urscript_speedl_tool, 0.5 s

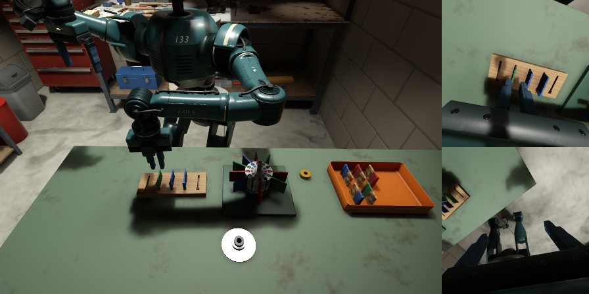R -418 289 685, 0 100 0, -91 0 41, 110. L -190 502 473, 0 100 1, 100 0 4, 16. Base. Camera 598, 0 67 74, 100 0 0

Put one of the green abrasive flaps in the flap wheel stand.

speedl(in_tool([0.000, 0.000, 0.000, 0.00, 0.00, 0.00]), a=5) # right
rq_move(0) # right
speedl(in_tool([0.002, -0.007, 0.017, 0.00, 0.00, 0.05]), a=5) # left
rq_move(219) # left
set_base([0.000, 0.000, 0.000])
